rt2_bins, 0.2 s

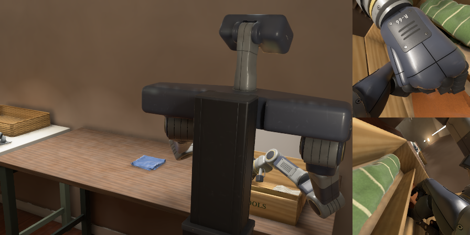R 514 152 854, 29 29 -91, -9 96 27, 23, tips 15 20 125, 15 73 126, 7 43 73, -9 40 63, -21 39 59. L 592 133 846, 12 31 -94, -4 95 31, 0, tips 16 -35 126, 18 -51 126, 6 -45 63, -10 -42 57, -22 -42 51. Base. Camera -928 -280 1538, 86 44 -25, 46 -89 2

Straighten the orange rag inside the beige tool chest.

0 129 126 133 123 128 126 189 128 129 128 128 128 128 128 128 128 128 128 129 128 128 128 128 128 128 128 128 128 254 128 128 128 128 128 128 128 128 128 128 127 127 128 128 128 128 128 128
